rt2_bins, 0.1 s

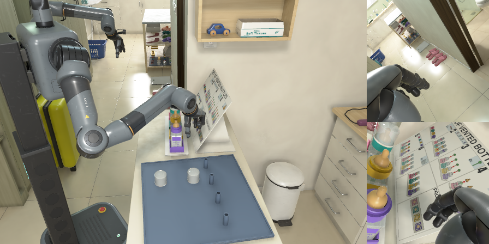R 460 -390 989, 1 0 -100, 92 40 1, 64, tips 17 6 123, 27 86 124, 6 87 124, -13 40 67. L 518 424 1119, 0 0 -100, -64 -77 0, 96, tips 17 13 122, 29 -106 123, 6 -107 125, -18 -107 121. Camera -177 -1183 1627, 51 69 -51, 81 -59 0

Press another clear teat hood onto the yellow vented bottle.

0 119 114 122 130 128 131 85 128 128 128 128 128 128 128 128 128 128 128 128 128 128 128 128 128 128 0 128 128 128 128 128 128 128 128 128 128 128 128
